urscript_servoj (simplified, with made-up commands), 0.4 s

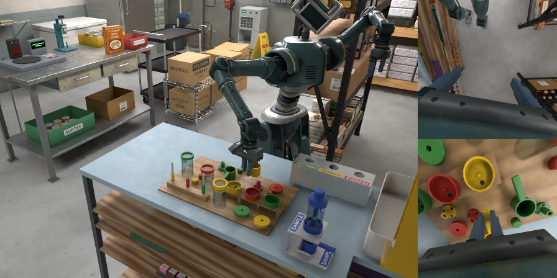R joints 57 107 -87 96 97 -60 -112, 243 -609 83, 0 0 -100, -99 -16 0, 13. L joints -15 124 40 129 -51 84 -126, 304 246 351, 0 0 -100, -1 100 0, 110. Torso joints 484. Base. Camera 1022 -1518 861, -66 59 -47, 66 75 1
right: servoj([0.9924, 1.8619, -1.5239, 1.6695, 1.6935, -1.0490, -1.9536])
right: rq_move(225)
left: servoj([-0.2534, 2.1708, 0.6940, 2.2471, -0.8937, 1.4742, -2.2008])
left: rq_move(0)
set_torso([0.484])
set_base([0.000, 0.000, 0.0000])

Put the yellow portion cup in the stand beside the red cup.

right: servoj([1.0454, 1.8801, -1.3437, 1.8893, 1.6347, -1.2634, -1.2498])
right: rq_move(233)
left: servoj([-0.2531, 2.1714, 0.6945, 2.2462, -0.8927, 1.4748, -2.2012])
